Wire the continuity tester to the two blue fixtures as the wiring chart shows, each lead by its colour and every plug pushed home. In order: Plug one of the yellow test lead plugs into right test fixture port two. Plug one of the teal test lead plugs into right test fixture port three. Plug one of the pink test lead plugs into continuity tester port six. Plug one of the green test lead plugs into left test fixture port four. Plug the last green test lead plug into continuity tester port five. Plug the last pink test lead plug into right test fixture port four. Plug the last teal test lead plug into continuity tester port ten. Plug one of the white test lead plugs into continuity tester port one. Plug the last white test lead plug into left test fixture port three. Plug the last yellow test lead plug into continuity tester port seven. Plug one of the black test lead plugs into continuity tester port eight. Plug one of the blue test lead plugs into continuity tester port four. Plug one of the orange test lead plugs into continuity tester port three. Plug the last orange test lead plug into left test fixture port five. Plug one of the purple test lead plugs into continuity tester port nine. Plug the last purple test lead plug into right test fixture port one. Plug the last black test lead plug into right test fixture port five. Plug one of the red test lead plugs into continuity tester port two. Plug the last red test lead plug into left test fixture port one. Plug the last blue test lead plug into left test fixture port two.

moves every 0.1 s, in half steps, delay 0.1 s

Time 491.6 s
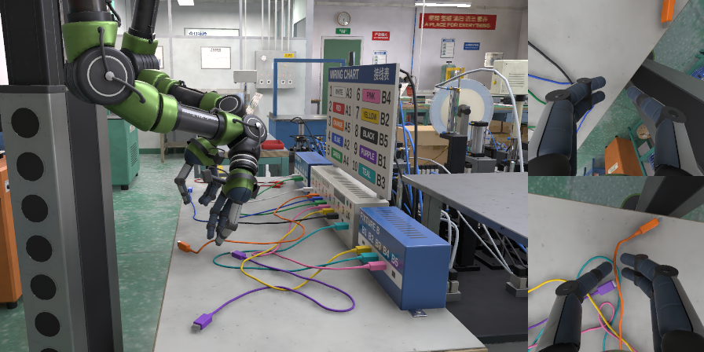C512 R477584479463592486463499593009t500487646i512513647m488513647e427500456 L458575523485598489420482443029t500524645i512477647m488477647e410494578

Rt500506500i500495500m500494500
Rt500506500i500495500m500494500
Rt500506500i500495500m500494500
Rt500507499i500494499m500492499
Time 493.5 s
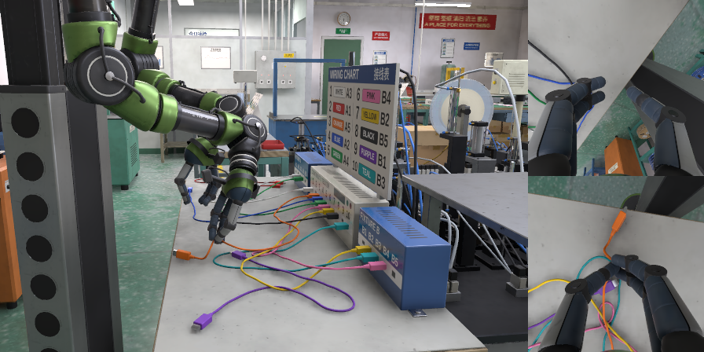C512 R477584479463592486463499593000t500497646i512502645m488504647e427500456 L458575523485598489420482443029t500524645i512477647m488477647e410494578

R496484501509502489500
R490486501525504472500
R484490502538508456500
R480490503547510445500 L498500498
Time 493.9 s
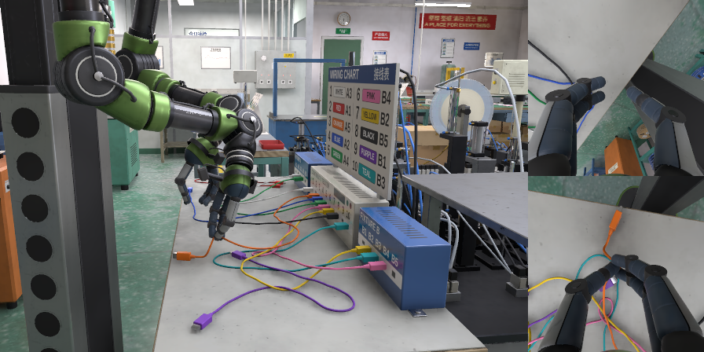C512 R476582480473596495464494593000t500497646i512502645m488504647e419500450 L459575523485598489420482443029t500524645i512477647m488477647e410494578

R480490505550510441500
R480490505552510440500
R481492507554510440500
R481492507554510440500
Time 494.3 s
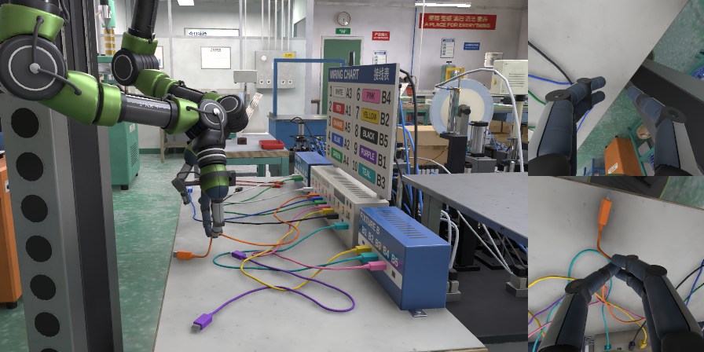C512 R474581481502598520465482592000t500497646i512502645m488504647e404497439 L458575523485598489420482443029t500524645i512477647m488477647e410494578

R483494508554510438500
R483494508554510438500
R481496507552510440500i500480489
R479498507551510445500
